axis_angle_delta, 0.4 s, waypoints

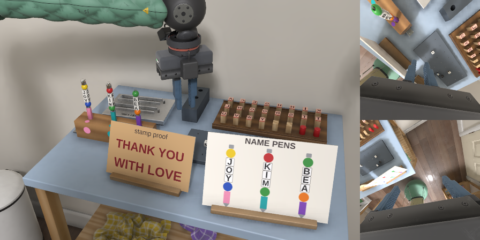R 718 -256 328, 0 0 -100, 0 -100 0, 110. L 754 188 149, -1 0 -100, 74 -67 -1, 20. Camera 154 -184 553, 71 46 -54, 52 -85 -3

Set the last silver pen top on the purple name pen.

right position: 0.0 0.0 0.0
left position: 0.9 -6.8 -2.6; rotation: -0.01 -0.01 1.00 25.3
